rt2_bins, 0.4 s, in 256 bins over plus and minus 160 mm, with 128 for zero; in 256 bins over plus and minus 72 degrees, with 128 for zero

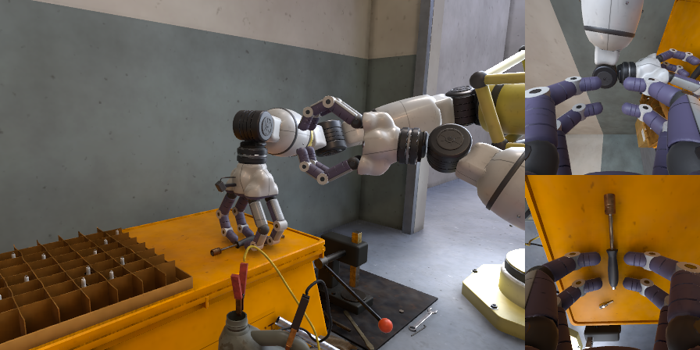R 978 -423 289, 4 1 -100, 17 -99 0, 42, tips 30 -34 210, 29 34 210, -29 34 210, -29 -34 210. L 891 -308 597, 55 -84 2, 5 1 -100, 40, tips 29 33 211, 29 -33 211, -29 -33 211, -29 33 211. Camera 1464 440 675, -51 -84 -18, -85 52 1

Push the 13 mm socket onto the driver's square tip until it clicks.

0 125 128 156 128 128 128 202 128 128 128 128 128 128 128 128 128 128 128 128 128 128 128 128 128 128 204 128 128 128 128 128 128 128 128 128 128 128 128
